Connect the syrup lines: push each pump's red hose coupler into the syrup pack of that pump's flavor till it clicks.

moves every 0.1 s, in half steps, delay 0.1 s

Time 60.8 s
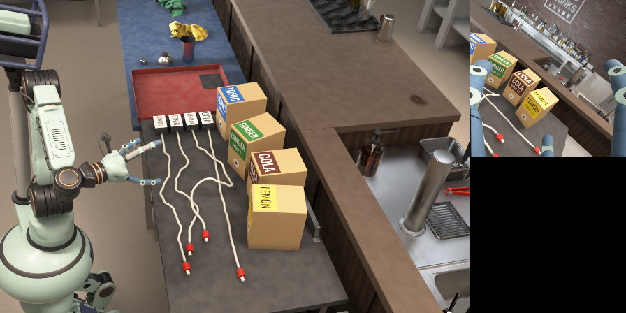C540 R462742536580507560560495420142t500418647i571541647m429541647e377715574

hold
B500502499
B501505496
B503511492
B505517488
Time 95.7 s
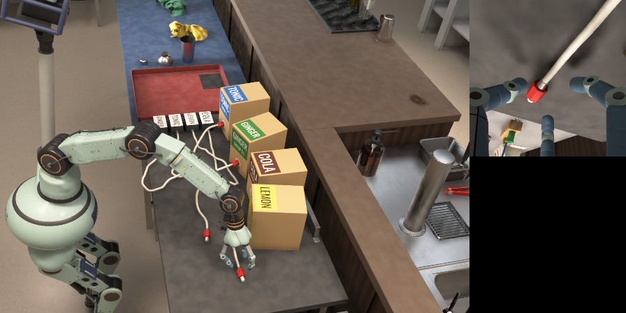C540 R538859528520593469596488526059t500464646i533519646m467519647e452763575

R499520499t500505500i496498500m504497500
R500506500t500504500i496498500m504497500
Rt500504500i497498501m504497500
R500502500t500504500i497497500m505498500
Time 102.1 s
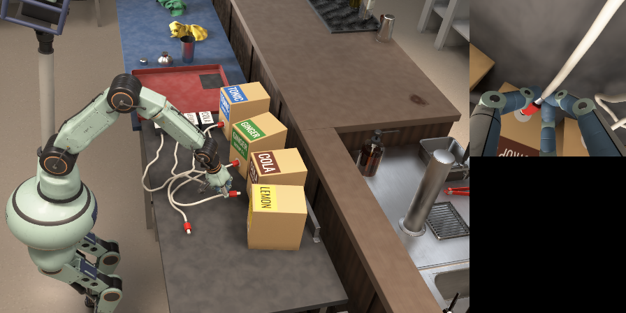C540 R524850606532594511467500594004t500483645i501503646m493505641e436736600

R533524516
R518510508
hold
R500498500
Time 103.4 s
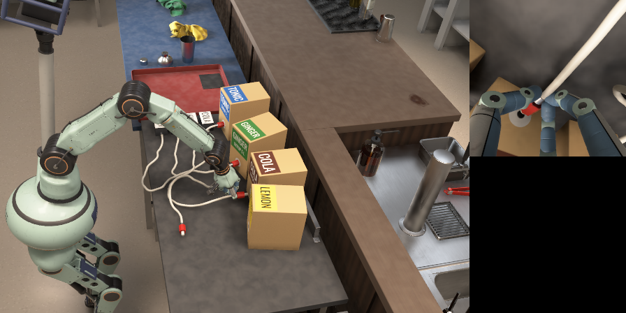C540 R531853608531594511465500594004t500483645i501503646m493505641e442742601

R517504506
R517504506
R518502505
R514500504
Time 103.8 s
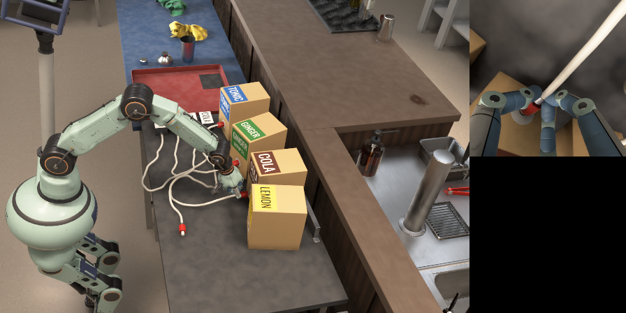C540 R535853610531594512464500593004t500483645i501503646m493505641e444745602

R511498503
hold
hold
hold
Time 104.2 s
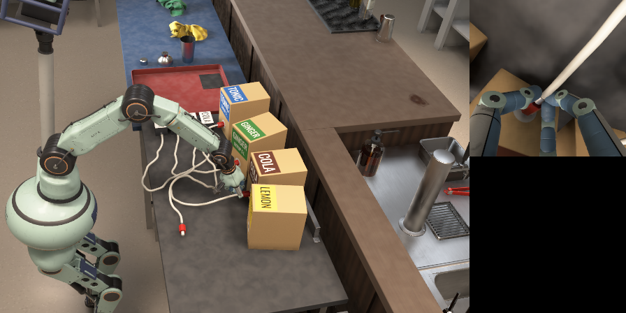C540 R536853610531594512464500593004t500483645i501503646m493505641e444745602

hold
R504498499498498504500
R507496499498496507500
R528496504500498506500
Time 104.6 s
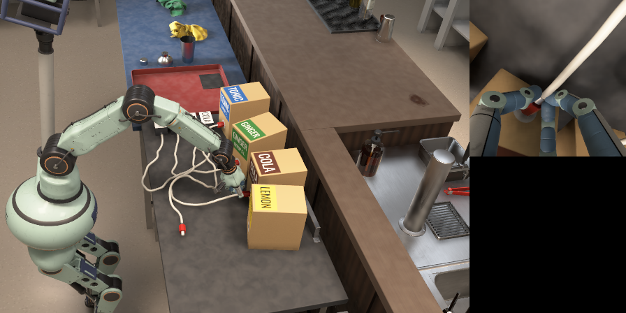C540 R536853610529595512463500593004t500483645i501503646m493505641e445746602

R546498509499500501500
R535498509
R517496504
R513498502
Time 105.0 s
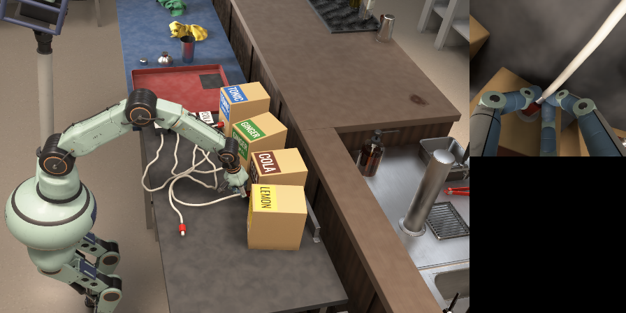C540 R538853610526596511463500593004t500483645i502504646m493505641e447749602

hold
hold
R508500503t500530480i466477460m526484475
R504502502500500500500t500509493i488490485m507495493
R503502503t500483501i521509500m480511505
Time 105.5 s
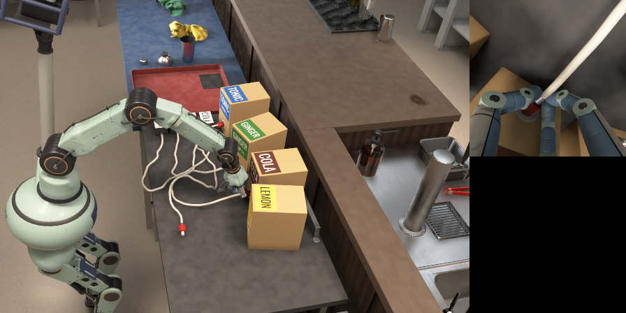C540 R538853610527596511463500593004t500483645i502504646m493505641e447749602

Rt500474502i536518502m469517506
Rt500471502i540520501
R499496499t500486501i524513501m481510502
R496478498t500497500i508504500
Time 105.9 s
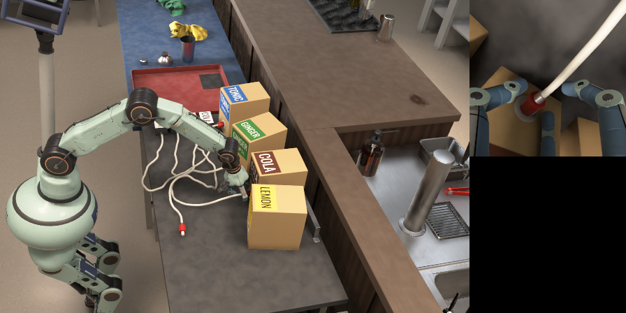C540 R538853610526596511463500593065t500456646i535521646m470519646e447748602

R490456498500502500500m490504500
R478436490500512500500m491502500
R465428483500524500500i499499500m494501500
R454436477501538499500m500499500
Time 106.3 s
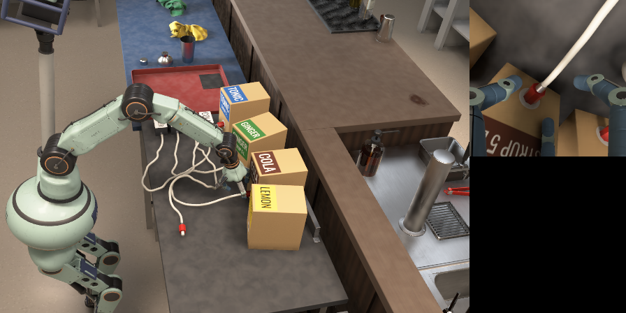C540 R536845610527596510466500594074t500456647i539522647m460523647e442743602

R450452472501548499500m503499500
R448468469503554500500
R446482468503554500500
R446488468500554500500
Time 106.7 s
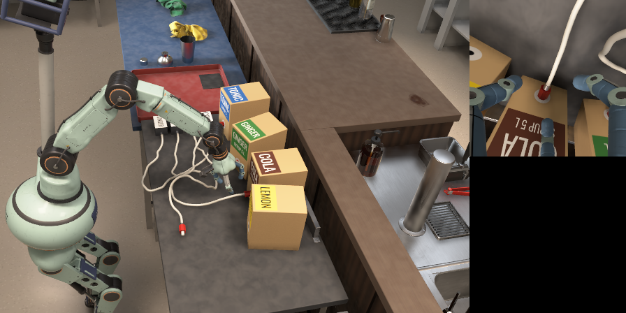C540 R523833602530595501505498600073t500456647i539522647m461522647e428729602

R448492469500552500500
R449494471501554499500
R451496469503554500500
R451498469503554500500
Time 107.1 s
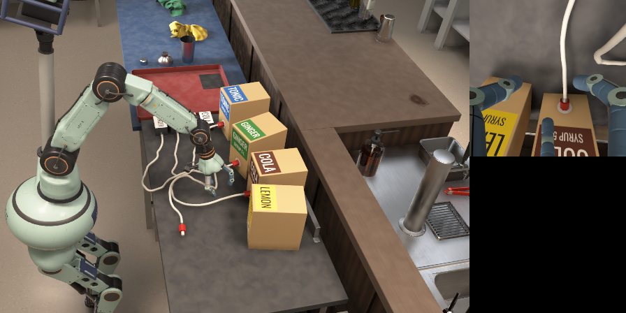C540 R512831595530595490544496590073t500456647i539522647m461522647e420724602

R451502469501556499500
R450504472500554500500
R449508471500554500500
R451516469501554499500
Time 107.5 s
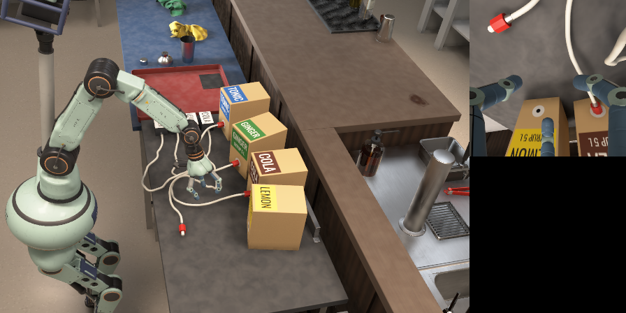C540 R501832588524595480576494564073t500456647i539522647m461522647e415721601

R449524468501554499500
R449532468503554500500
R451540469503550500500
R459542475500538500500
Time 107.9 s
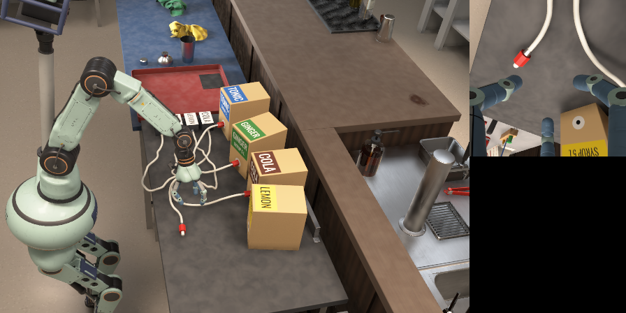C540 R489838581515595474596492529073t500456647i539522647m461522647e415721600

R471536483500522500500
R485520492500510500500
hold
R500500500
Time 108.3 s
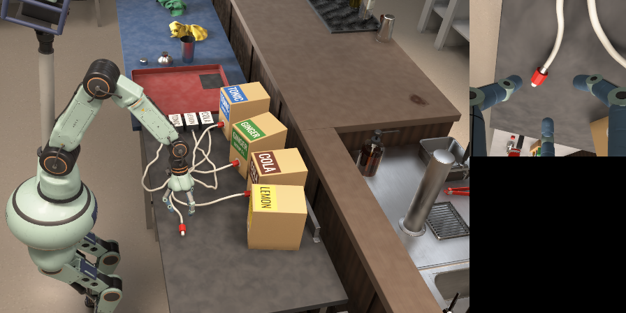C540 R484844578512595472599492514073t500456647i539522647m461522647e417722600

hold
R501504499t500505500i495498500m504498500
R503522494
R503544489499498499500t500505500i495498500m504498500
R503560489t500505500i496497500m504497500
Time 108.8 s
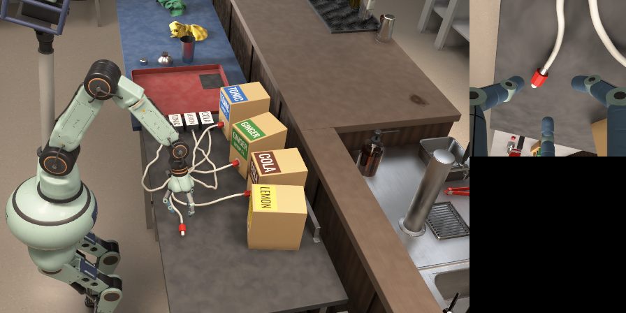C540 R484848577512595472599492514065t500460647i535520647m464521647e420724599

R500566492t500505500i496497500m504497500
R500556494t500505500i496497500m504497500
R500542497t500505500i495497500m505498500
R500522500t500505500i495498500m505498500
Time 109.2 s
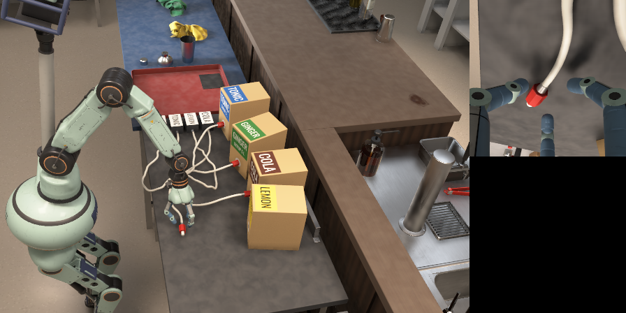C540 R485860575512595471599492515054t500466647i530517647m469518647e429730598

R499506501t500505500i496498500m505498500
Rt500505500i497498501m504497500
R499502499499500501500t500505500i497497501m504497500
Rt500505500i497497501m504497500
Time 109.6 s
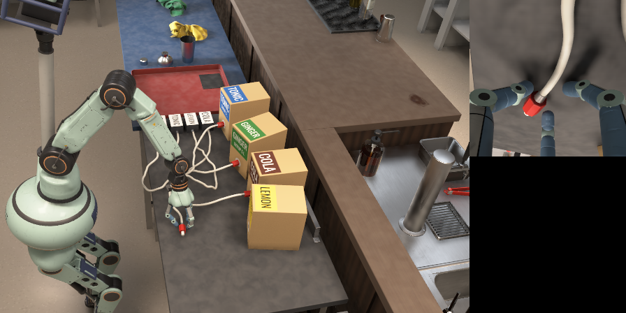C540 R485862575513595472599491515041t500472647i523515646m474515647e429730598

Rt500505500i497497500m505498500
Rt500505500i497497500m505498500
Rt500505500i497497500m505497500
Rt500505500i497497500m504497500
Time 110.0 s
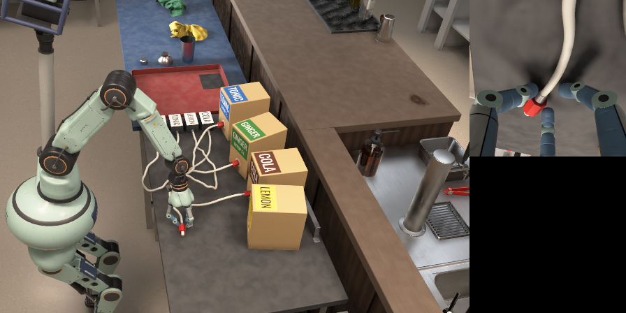C540 R484862575512595471599492515029t500479647i519512646m480512647e429730598

Rt500500499i497498501m500499500
Rt500499499i496498500
Rt500499500i496498500
Ri495497499
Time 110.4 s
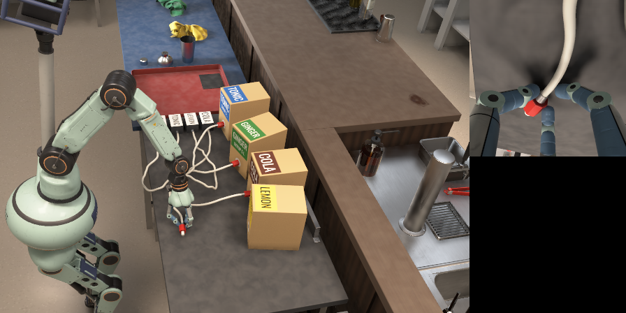C540 R484862575512595471599492515025t500479646i515509647m480512647e429730598

Ri496497500
Ri496498500
Ri496498500
Ri496498500
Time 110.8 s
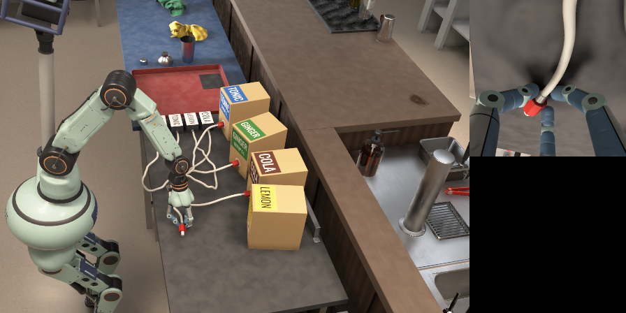C540 R484862575512595471599492515022t500479647i511506647m480511647e429730598

Ri496498500
Ri496497500
Ri495497500
Ri495497500
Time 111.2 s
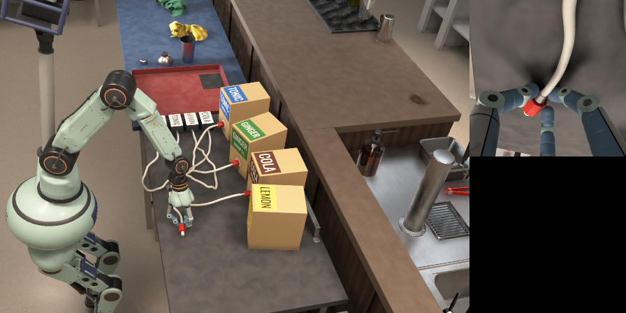C540 R484862575512595471599492515019t500478647i507504647m480511647e429730598

Rt500508497i492495495m509495496
Rt500519491i481488484m522488488
Rt500521490i479487481m523487486
Rt500522488i478484479m520487486
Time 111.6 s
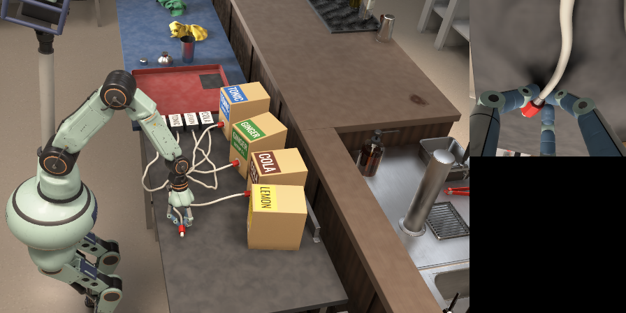C540 R484862575512595471599492515006t500482646i501503645m490506642e429730598

Rt500524486i474482475m522487484
Rt500526485i472481472m523486482
hold
hold
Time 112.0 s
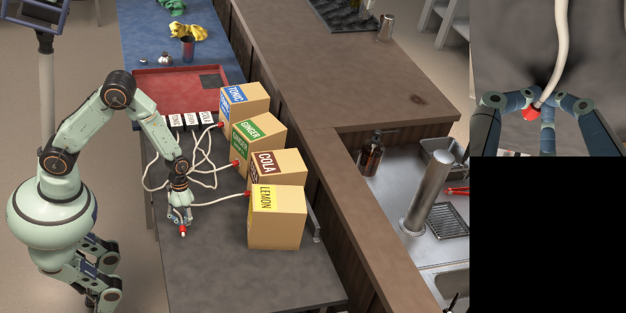C540 R485862575512595471599492515004t500483645i501503645m492505642e429730598

hold
hold
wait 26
R500480500500496500500
R500462500500492500500
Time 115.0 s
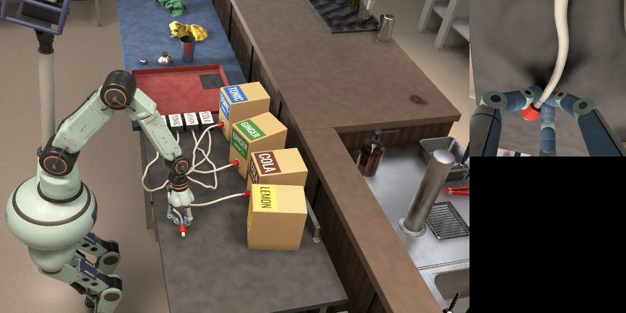C540 R484862575512595471599492515004t500483645i501503645m492505642e428729598

R501450499499480501500
R503448500499468501500
R504450499499464501500
R506454497499462501500
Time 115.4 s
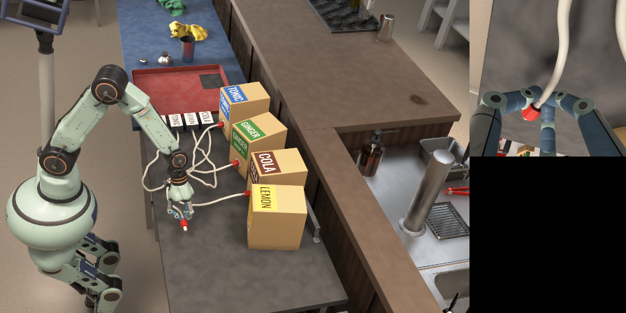C540 R485851575517595473594493533004t500483645i501503645m492505642e419723598

R514462495499462501500
R524470494499462501500
R533480492498462504500
R537486490497462503500
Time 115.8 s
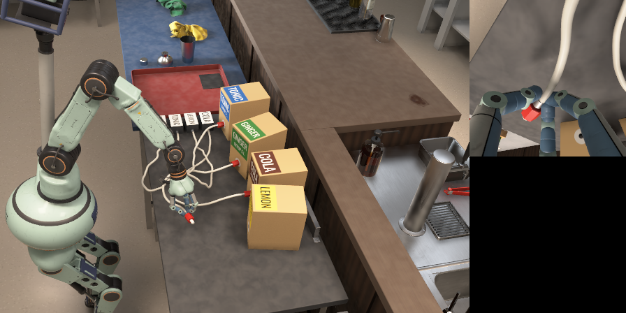C540 R489843574523595477581494558004t500483645i501503645m492505642e416721597

R539492492499462501500
R539496492499462501500
R539500489499462501500
R539502489499462501500
